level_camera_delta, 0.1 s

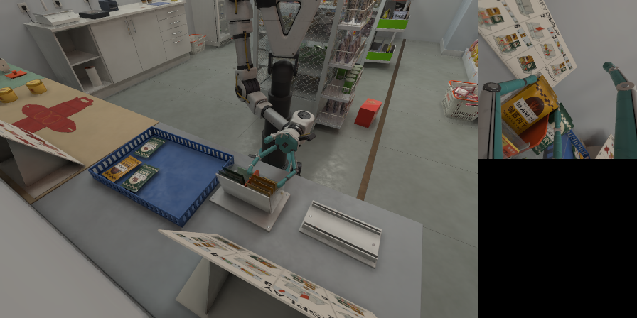R 63 462 449, -54 0 -84, -73 -49 47, 134, tips 0 -56 199, 95 55 195, -48 28 199. Base. Camera 617, -2 68 74, 100 3 0

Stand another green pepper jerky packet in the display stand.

R506492511500500500501t500500500m500500500 B500500500
